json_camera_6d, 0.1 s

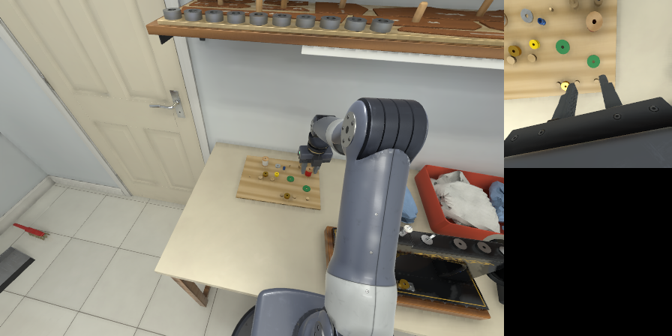R 227 10 829, 1 62 78, 100 -2 1, 38. Base. Camera 766, 0 -67 -74
{"arm": {"position": [0.227, 0.010, 0.829], "rotation": [-0.023, -0.781, 0.624, 1.000, -0.023, 0.009], "gripper": 0.038}, "base": [0.000, 0.000, 0.000]}

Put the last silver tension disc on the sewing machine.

{"arm": {"position": [0.197, -0.008, 0.873], "rotation": [-0.041, -0.791, 0.610, 0.999, -0.033, 0.024], "gripper": 0.038}, "base": [0.000, 0.000, 0.000]}
